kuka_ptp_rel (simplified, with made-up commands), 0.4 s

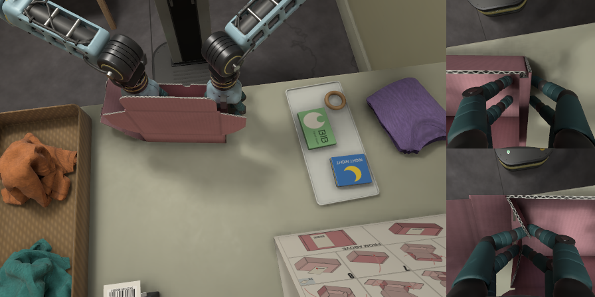R joints 84 27 -103 86 86 -73 -23, 498 -92 824, 0 1 -100, 13 99 1, 0, tips 17 3 123, 19 17 130, -19 6 127, -19 -8 128. L joints 85 26 -108 84 84 -67 -38, 514 99 803, 7 -1 -100, 15 99 0, 25, tips 19 21 130, 19 -20 130, -19 -20 130, -19 21 130. Torso joints 673. Base. Camera 865 67 1507, -33 2 -94, 12 99 -2

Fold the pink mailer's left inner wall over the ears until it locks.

L: PTP_REL {A1 0.97, A2 1.99, A3 -0.63, A4 4.34, A5 -3.26, A6 1.61, A7 3.39}
L: GRIP(32.4)
L: SET_thumb({thumb_x 0.1, thumb_y 0.9, thumb_z 0.3})
L: SET_ring({ring_x 0.0, ring_y 1.0, ring_z 0.2})
